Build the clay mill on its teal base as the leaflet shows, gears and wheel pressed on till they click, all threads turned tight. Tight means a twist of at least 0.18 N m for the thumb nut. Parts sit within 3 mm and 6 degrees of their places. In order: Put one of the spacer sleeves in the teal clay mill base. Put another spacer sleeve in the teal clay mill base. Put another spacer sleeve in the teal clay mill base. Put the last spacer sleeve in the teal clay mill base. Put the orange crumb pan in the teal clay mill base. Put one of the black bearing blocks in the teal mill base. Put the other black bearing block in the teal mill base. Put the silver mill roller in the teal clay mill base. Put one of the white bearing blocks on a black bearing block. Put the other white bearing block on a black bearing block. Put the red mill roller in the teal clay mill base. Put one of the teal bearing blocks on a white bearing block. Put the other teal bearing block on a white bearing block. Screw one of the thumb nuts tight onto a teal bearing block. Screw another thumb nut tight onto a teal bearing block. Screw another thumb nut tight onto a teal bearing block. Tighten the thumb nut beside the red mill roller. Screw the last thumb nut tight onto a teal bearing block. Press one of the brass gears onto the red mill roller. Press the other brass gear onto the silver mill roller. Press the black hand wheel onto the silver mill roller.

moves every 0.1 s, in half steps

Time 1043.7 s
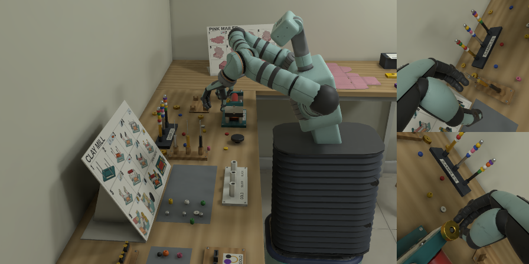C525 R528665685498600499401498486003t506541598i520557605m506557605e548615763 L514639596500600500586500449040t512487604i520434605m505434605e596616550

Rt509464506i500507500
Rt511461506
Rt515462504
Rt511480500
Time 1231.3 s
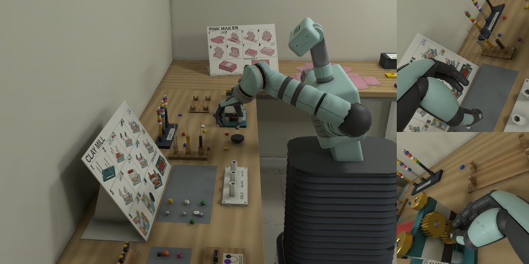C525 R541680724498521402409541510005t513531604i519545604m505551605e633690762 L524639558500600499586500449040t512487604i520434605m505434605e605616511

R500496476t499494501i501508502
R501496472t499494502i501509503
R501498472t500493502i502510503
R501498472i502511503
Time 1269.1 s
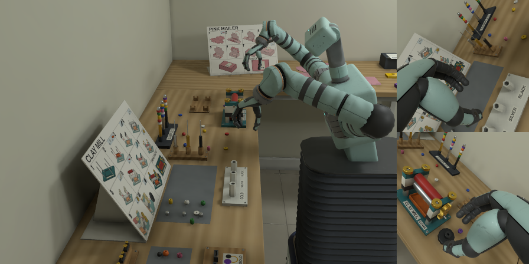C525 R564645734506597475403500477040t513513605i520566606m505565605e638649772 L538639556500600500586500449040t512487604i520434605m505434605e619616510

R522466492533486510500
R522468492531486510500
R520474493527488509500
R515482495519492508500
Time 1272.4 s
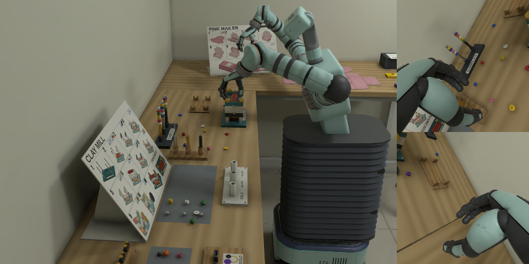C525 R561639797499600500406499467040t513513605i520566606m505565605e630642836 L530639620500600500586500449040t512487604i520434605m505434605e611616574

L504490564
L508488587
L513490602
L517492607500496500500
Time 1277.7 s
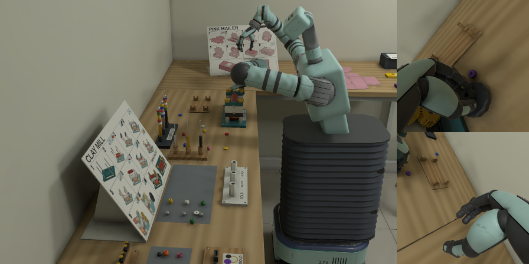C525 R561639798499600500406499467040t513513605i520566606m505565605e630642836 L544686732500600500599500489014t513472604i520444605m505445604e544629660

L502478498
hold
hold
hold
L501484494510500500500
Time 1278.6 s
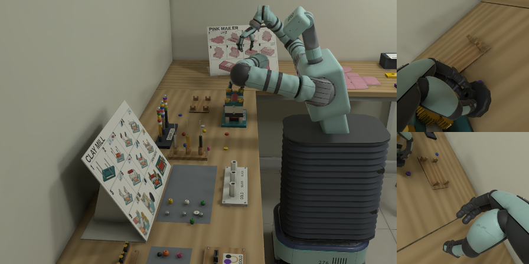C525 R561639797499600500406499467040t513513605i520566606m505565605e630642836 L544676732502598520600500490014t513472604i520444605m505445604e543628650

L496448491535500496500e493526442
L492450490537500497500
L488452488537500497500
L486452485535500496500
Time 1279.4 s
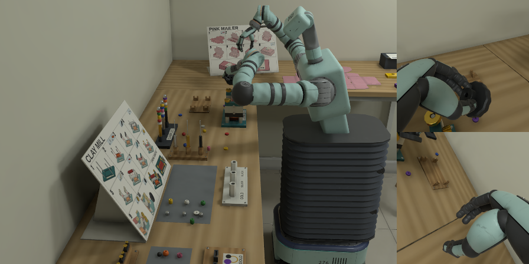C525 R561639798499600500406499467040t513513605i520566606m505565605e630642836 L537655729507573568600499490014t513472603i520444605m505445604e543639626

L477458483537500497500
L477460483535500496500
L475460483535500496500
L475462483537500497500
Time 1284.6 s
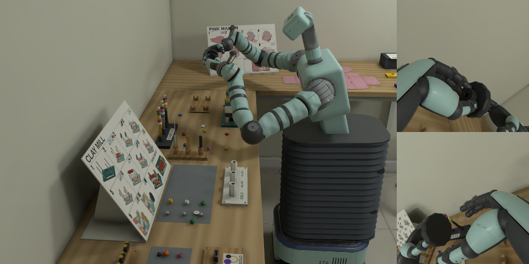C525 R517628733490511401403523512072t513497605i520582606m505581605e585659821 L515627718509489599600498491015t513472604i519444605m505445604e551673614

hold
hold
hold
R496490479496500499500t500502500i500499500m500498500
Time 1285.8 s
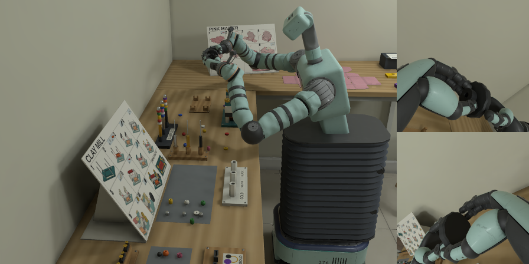C525 R515626724490506401403523511060t513504605i520577605m505576605e578660815 L515627718509489599600498491015t513472604i520444605m505445604e551673614

Rt500498500i500492500m500490500
Rt500498500i500488500m500488500
Rt500505500i500497500m500499500
Rt501516499i500496500m500498499
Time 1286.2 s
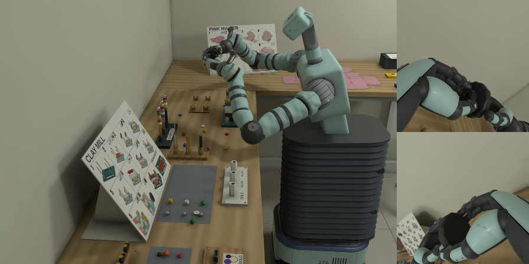C525 R515626725490506401403523511052t513505605i520569605m505569605e578660815 L515627718509489599600498490015t513473604i519444605m505445604e551673614

Rt501526497i499492500m500493498 Lt500486495i499506498m500506498
Rt502529495i499487499m500487497 Lt500488496i499505499
hold
Rt502530493i499483497m500483496 Lm500506498
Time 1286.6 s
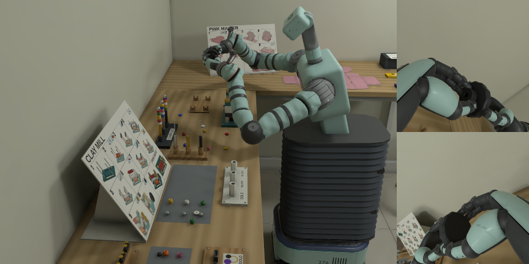C525 R515626724490506401403523511047t513509605i520569606m505569605e578660815 L515627718509489599600498491015t512472604i519444605m505445604e551673614

hold
hold
hold
hold
Lt500491497i500504499m500505499
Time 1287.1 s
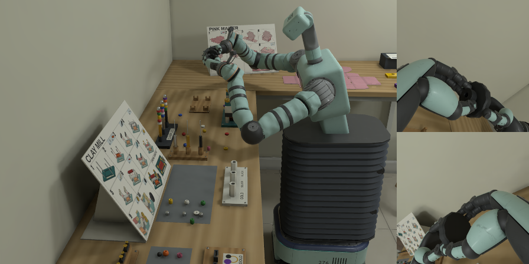C525 R515626724490506401403523511047t512509605i521568605m506569605e578660815 L515627718509489599600498491015t512472604i519444605m505445604e551673614

L503498496t500497500i500501500m500502500
Lt500501500i500499500m500499500
Lt500501500i500499500
L503496496t500502500i500498500m500498500
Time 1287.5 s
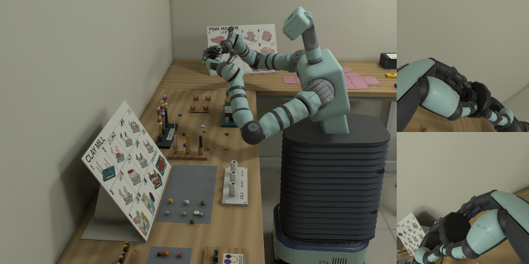C525 R515626724490506401403523511047t512509605i521568605m506569605e578660815 L515627718509489599600498491019t512474604i520443605m505443605e551673614

Rt504531493m499484496 L503498494t500502500i500497500m500498500
L503498486t500506500i500495500m500495500
L500498476t500507500i500497500
L499500461m500498500
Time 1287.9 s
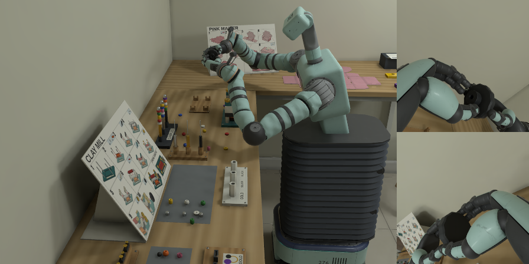C525 R515626725490506401403523511047t513509605i520568605m505568605e578660815 L515627714509489599600498491029t512480604i520438605m505439605e553672611

L497502451m500499500
L498500465t501502500
L502498488
hold
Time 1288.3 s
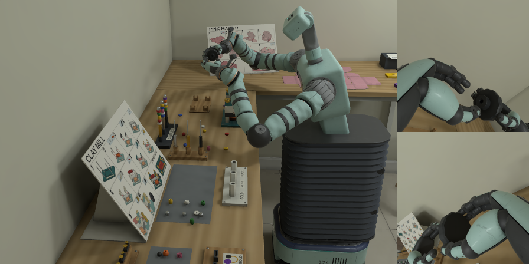C525 R515626724490506401403523511047t513509605i520568605m505568605e578660815 L514628708509489599600498491031t513482604i520438605m505438605e556671604

hold
hold
hold
L503498496t500504500i500496500m500496500
L501498492498500502500
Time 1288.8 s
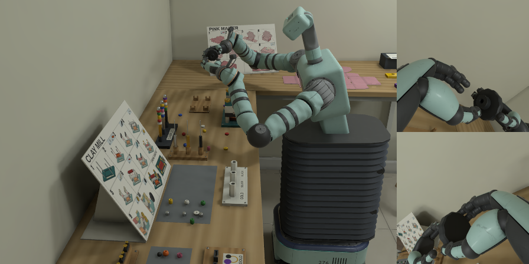C525 R515626724490506401403523511047t513509605i520568605m505568605e578660815 L514628708509489599600498491035t513484604i520437605m505436605e556671604

L501498474487504506500
L501500451474506509500
L504498438468506510500
L507498432468508510500
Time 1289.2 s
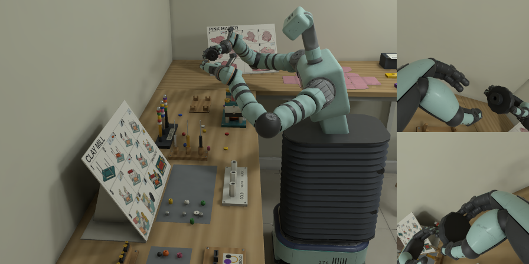C525 R515626724490506401403523511047t513509605i520568605m505568605e578660815 L514629697513509599599502486039t513486604i520435605m505434605e562655591

L507498432468506510500
L508498434465506512500
L512500437465508512500
L514502437466510510500
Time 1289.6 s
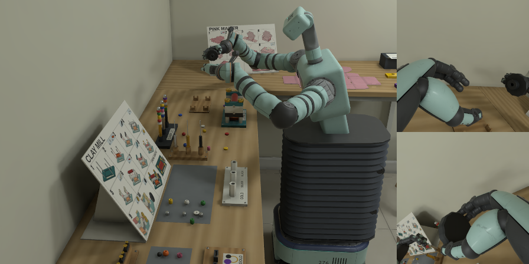C525 R515626724490506401403523511047t513509605i520568605m505568605e578660815 L516631682516535592598506481039t513486604i520435605m505434605e573641581

L515502440465510512500
L517500440465508512500
L518502438466508510500
L517502440466508510500
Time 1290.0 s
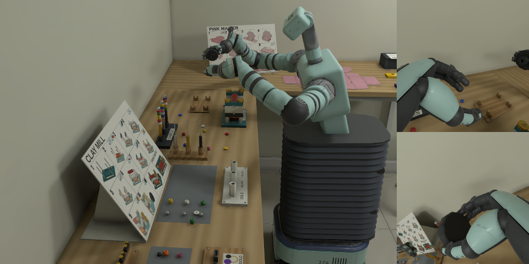C525 R515626724490506401403523511047t513509605i520568605m505568605e578660815 L519633668517559579596508473039t513486604i520435605m505434605e581636577

L517502440465508512500
L517502440465508512500
L517502440465508512500
L518502438466508510500
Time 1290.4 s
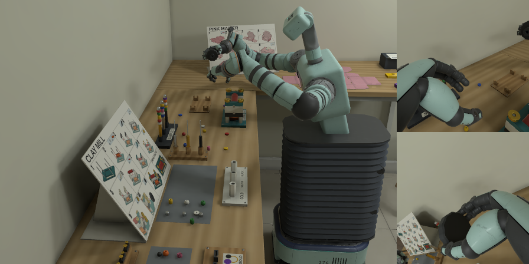C525 R515626724490506401403523511047t513509605i520568605m505568605e578660815 L522634654515578560593509465039t513486604i520435605m505434605e588631574

L518504438466508510500
L519504441467506512500
L519504441467506512500
L521504441466508510500
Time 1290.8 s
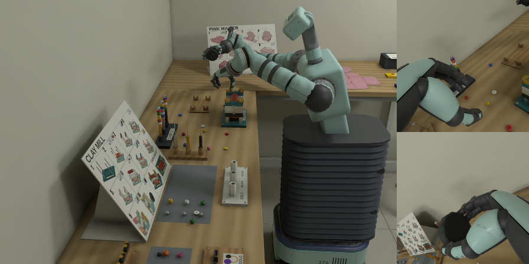C525 R515626724490506401403523511047t513509605i520568605m505568605e578660815 L525636640510592538590507458039t513486604i520435605m505434605e598623573

L521504441466508510500
L519504441465506512500
L521504441465506512500
L521504443466508510500e537476507
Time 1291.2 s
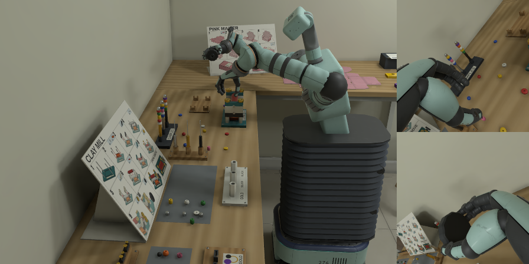C525 R515626724490506401403523511047t513509605i520568605m505568605e578660815 L529638626503599513588503452039t513486604i520435605m505434605e609614575

L519506453472506507500e526488505
L513506466478504506500
L508502481
hold
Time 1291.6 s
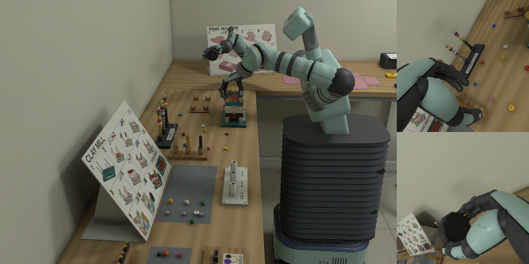C525 R515626724490506401403523511047t513509605i520568605m505568605e578660815 L531639619500600500586500449039t513486604i520435605m505434605e615611576

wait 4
L504498503
hold
hold
hold
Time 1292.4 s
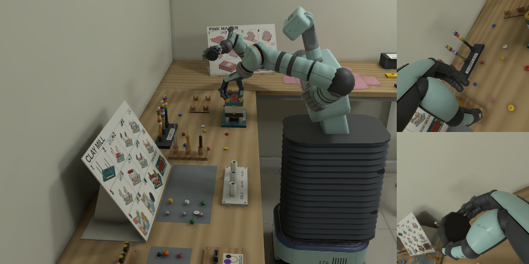C525 R515626724490506401403523511047t513509605i520568605m505568605e578660815 L531639619500600500586500450039t513486604i520435605m505434605e615611576

Re503490505
Re511466516 L504496501
Rt502531492i498484497e518446524
Re520440522
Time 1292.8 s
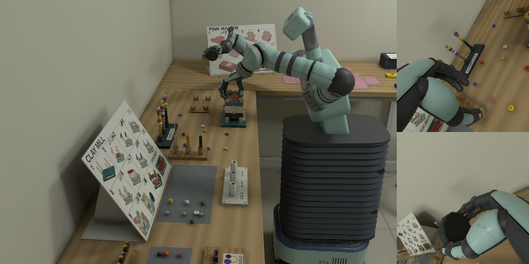C525 R515626724490506401403524511047t513509605i520568605m505568605e580653818 L531639619500600500586500450039t513486604i520435605m505434605e615611576

Re515450515
hold
hold
hold
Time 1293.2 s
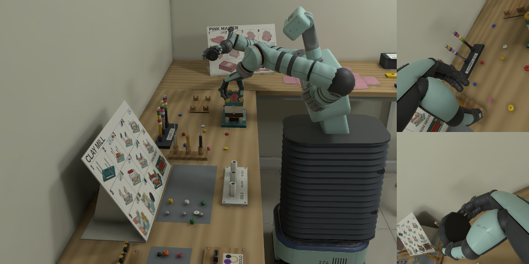C525 R515626724490506401403523511047t513509604i520568605m505568605e582647821 L531639619500600500586500450039t513486604i520435605m505434605e615611576

hold
hold
B496500500
B484500500
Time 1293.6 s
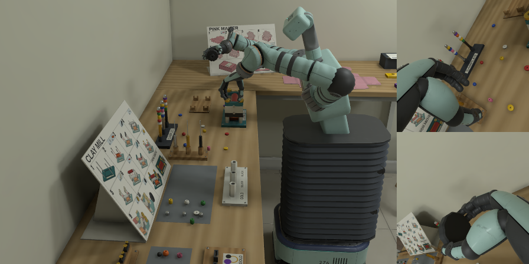C525 R515627724490506401404524511047t513509604i520568605m505568605e583647821 L531640619500600500586500450039t513486604i520435605m505434605e616611576

B470501501
B464501501
B470501500
B484500500
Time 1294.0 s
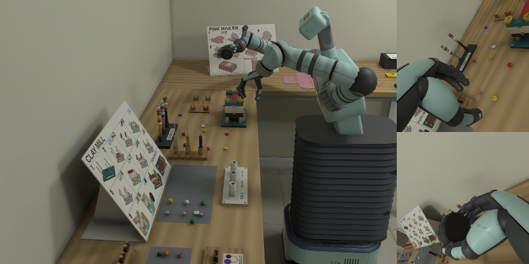C525 R533624722490506401403522511047t513509604i520568605m505568605e596646819 L549638617499600500586501450039t513486604i520435605m505434605e630611575

hold
R475512503499500496500 L477508504498500498500
hold
Rt501531493
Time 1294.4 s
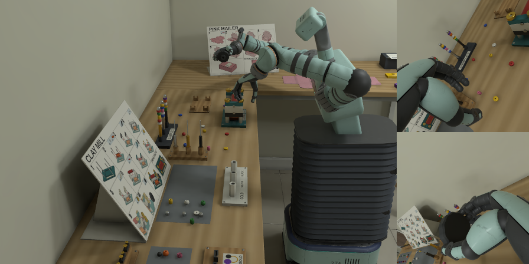C525 R528627723490505401404525511047t513509604i520568605m505568605e596647819 L544640618501600500586499450039t513486604i520435605m505434605e629612574

R520486500
L510494500
hold
L496502501
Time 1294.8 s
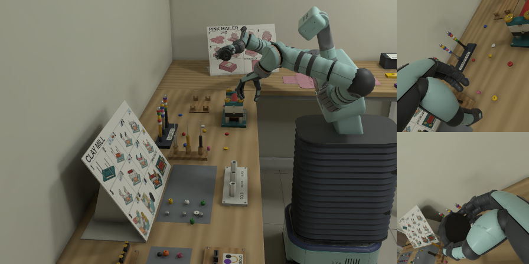C525 R530626722490505401404524511047t512509604i520568605m505568605e597647819 L546639618500600500586500450039t513486604i520435605m505434605e630611574

hold
R506498501
R514514513499500494500
R521540528498502487500
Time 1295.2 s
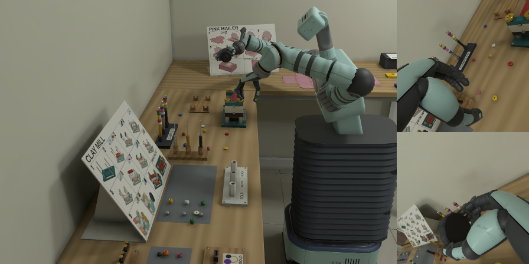C525 R531629724490505401404527511047t512509604i520568605m505568605e598647820 L546639618500600500586500450039t513486604i520435605m505434605e630611574

R526566537496502479500
R525582539495500473500
R525590539495500471500
R526592535495500471500
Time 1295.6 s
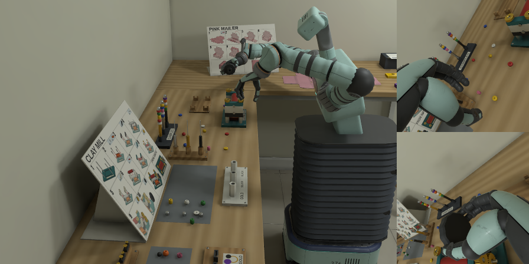C525 R536648733490503401412546510047t512509604i520568605m505568605e609650826 L545639618500600500586500450039t513486604i520435605m505434605e630611574

R526592533495500471500
R525592531495500471500
R523596527495500471500
R523596521495500471500t504531493
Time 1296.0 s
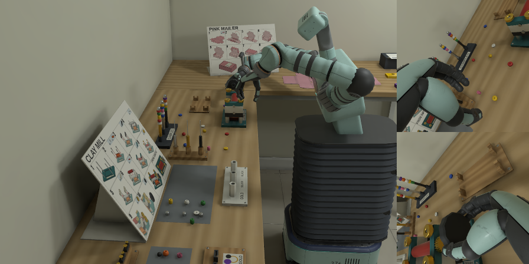C525 R541669739490501400425565508047t512509604i520568605m505568605e618654830 L546639618500600500586500450039t513486604i520435605m505434605e630611574

R519578506497500475500
R512556490497500481500
R506530489498500487500
R505508495
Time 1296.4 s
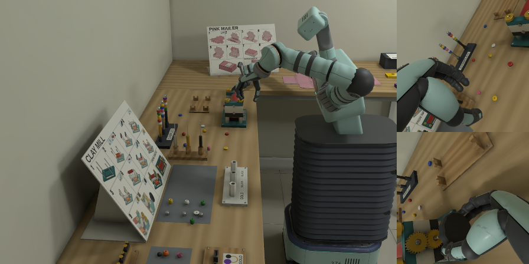C525 R543680738490500400434574506047t513509604i520568605m505568605e619659829 L545639618500600500586500450039t513486604i520435605m505434605e630611574

hold
R502496500
hold
R500498498
R497498495502498500500
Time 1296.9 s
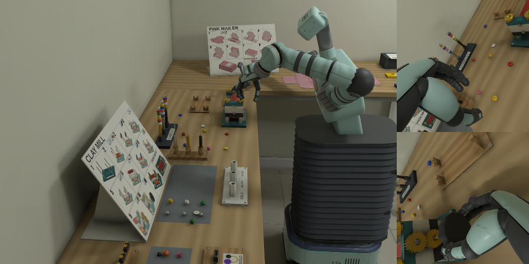C525 R543681738490500400433574506047t513509604i520568605m505568605e618659829 L546639618500600500586500450039t513486604i520435605m505434605e630611574

R498496491
R500496490
R502496490
R502496488
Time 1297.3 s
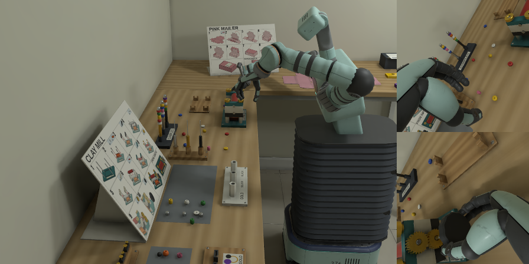C525 R542680736491501400433574506047t513509604i520568605m505568605e616659828 L545639618500600500586500450039t513486604i520435605m505434605e630611574

R500498488
R500498490
R500496490
R502496488
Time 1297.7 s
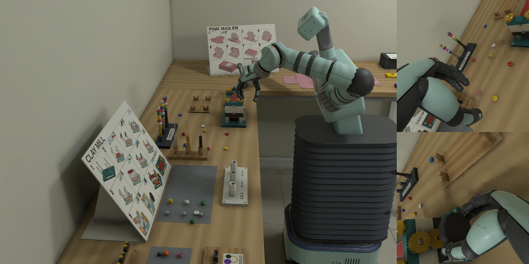C525 R542680734491501400433574506047t513509604i520568605m505568605e614660828 L545639618500600500586500450039t513486604i520435605m505434605e630611574

R502496488
R502498488
R502498488
R500496488
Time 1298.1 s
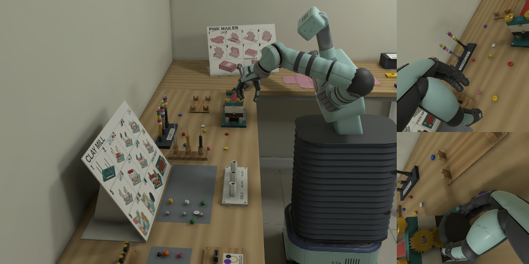C525 R542681731491501400433574506047t513509604i520568605m505568605e613661827 L545639618500600500586500450039t513486604i520435605m505434605e630611574

R500496490
R502496490
R502496490
R502498488
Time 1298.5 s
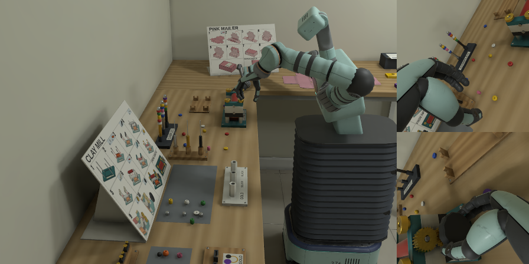C525 R541680729491501400433574506047t513509604i520568605m505568605e611662826 L545639618500600500586500450039t513486604i520435605m505434605e630611574

R502498490
R501496494t501531493i498484497m500485497
hold
hold
